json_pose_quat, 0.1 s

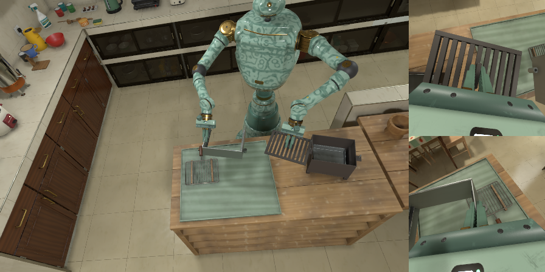R 682 -157 242, 72 17 -67, 23 -97 -1, 3. L 588 300 281, 54 0 -84, 0 -100 -1, 10. Base. Camera 1376 352 1443, -48 -35 -80, -42 90 -14
{"right": {"position": [0.682, -0.157, 0.242], "rotation": [0.050, -0.908, -0.102, -0.402], "gripper": 0.003}, "left": {"position": [0.588, 0.300, 0.281], "rotation": [0.003, -0.960, 0.002, -0.279], "gripper": 0.010}, "base": [0.000, 0.000, 0.000]}

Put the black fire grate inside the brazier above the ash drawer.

{"right": {"position": [0.679, -0.154, 0.245], "rotation": [0.055, -0.908, -0.100, -0.404], "gripper": 0.000}, "left": {"position": [0.585, 0.303, 0.285], "rotation": [0.001, -0.960, 0.002, -0.281], "gripper": 0.000}, "base": [-0.013, 0.032, 0.058]}
